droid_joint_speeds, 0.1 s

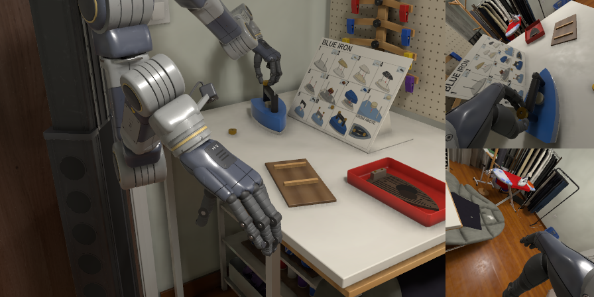R joints 41 4 19 127 22 -100 -31, 302 -420 1040, 0 0 -100, 94 -34 0, 96, tips 15 -12 123, 21 106 124, 4 106 125, -13 107 122, -28 104 102. L joints 62 51 44 48 -1 -108 -116, 263 636 948, 0 0 -100, -88 47 0, 22, tips 16 -27 124, 24 -64 125, 6 -65 126, -10 -43 56, -22 -42 51. Torso joints 717. Base. Camera 394 -1030 1441, -16 90 -41, 99 16 -4

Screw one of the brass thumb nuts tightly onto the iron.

[0.00, 0.01, 0.00, 0.00, 0.00, -0.01, 0.00, 0.00, 0.000, 0.000, 0.000, 0.000, 0.000, 0.000, 0.000, 0.000, 0.000, 0.000, 0.000, 0.000, 0.000, 0.000, 0.000, -0.49, -0.30, 0.61, 0.90, 0.03, 0.32, 0.89, 0.70, 0.000, 0.010, 0.001, 0.000, -0.019, 0.000, 0.000, -0.019, 0.000, 0.001, 0.006, 0.011, -0.002, 0.000, 0.010, -0.002, 0.000, 0.000, 0.00]
